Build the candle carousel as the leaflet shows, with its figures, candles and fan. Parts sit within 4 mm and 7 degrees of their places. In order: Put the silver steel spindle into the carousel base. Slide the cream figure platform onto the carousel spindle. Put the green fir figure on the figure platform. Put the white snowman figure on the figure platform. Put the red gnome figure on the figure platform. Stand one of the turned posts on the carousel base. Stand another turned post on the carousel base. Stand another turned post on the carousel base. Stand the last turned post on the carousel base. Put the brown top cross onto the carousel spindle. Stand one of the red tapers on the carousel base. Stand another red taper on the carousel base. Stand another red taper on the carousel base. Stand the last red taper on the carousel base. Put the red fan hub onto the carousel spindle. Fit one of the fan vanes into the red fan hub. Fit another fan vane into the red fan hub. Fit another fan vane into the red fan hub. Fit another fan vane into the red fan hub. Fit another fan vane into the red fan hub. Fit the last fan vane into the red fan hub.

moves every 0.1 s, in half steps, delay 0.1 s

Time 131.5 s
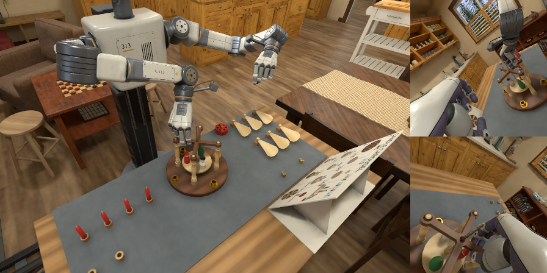C543 R484642400504600497488498401011t515534624i524559625m507559625r490543556l478541551e420565387 L549613449483591463537541583018t517476607i517430608m507456574r490460566l479461559e543616553

Rt500496500i500505500m500505500
Rt500492500i500508500m500508500r500500503l500499504
Rt500494500i500506500m500506500r500499504l500499503
Ri500503500r500498507l501498506
Rr500499504l500500503
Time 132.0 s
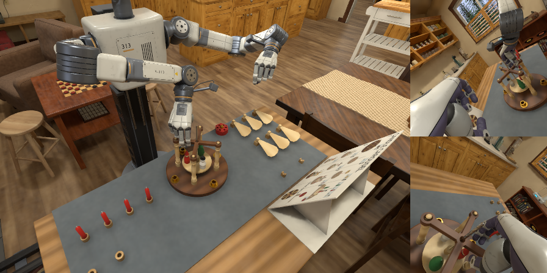C543 R484642400504600497488498401027t514526624i523568625m507568625r490542559l478540554e419564387 L549613449483591463537541583018t517476607i517430608m507456574r490460566l479461559e543616553

Rr500500504l500500503
R500496500r500500502l500500502
R498478500r500500502
R496458499t501501500m500499500r500500502
R488456492500496500500r500500502l501500501
